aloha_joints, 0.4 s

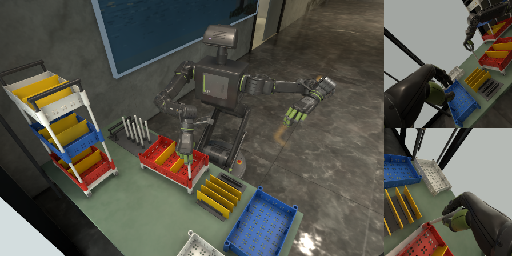R joints 78 -1 -63 71 43 -81 40, 582 104 264, 3 1 -100, 93 38 3, 4, tips 15 37 124, 24 53 125, 7 57 125, -10 43 56, -22 42 51. L joints 103 123 -70 117 127 -67 -29, 283 453 401, 35 -17 -92, -83 40 -39, 16, tips 15 -31 124, 24 -62 125, 6 -62 125, -10 -40 66, -21 -39 59. Torso joints 286. Base. Camera 1128 451 1002, -66 -39 -64, -50 87 -2
[1.792, 2.146, -1.217, 2.039, 2.212, -1.174, -0.500, 0.17, 0.015, -0.031, 0.124, 0.024, -0.062, 0.125, 0.006, -0.062, 0.125, -0.010, -0.040, 0.066, -0.021, -0.039, 0.059, 1.355, -0.013, -1.100, 1.245, 0.744, -1.413, 0.703, 0.04, 0.015, 0.037, 0.124, 0.024, 0.053, 0.125, 0.007, 0.057, 0.125, -0.010, 0.043, 0.056, -0.022, 0.042, 0.051, 0.286, 0.000, 0.000, 0.000]

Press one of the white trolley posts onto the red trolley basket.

[1.792, 2.146, -1.217, 2.039, 2.212, -1.174, -0.500, 0.18, 0.015, -0.030, 0.124, 0.024, -0.063, 0.125, 0.006, -0.062, 0.125, -0.010, -0.040, 0.066, -0.021, -0.039, 0.059, 1.354, -0.007, -1.099, 1.254, 0.745, -1.416, 0.705, 0.00, 0.014, 0.044, 0.122, 0.024, 0.052, 0.125, 0.006, 0.051, 0.122, -0.010, 0.043, 0.057, -0.021, 0.042, 0.051, 0.286, 0.000, 0.000, 0.000]
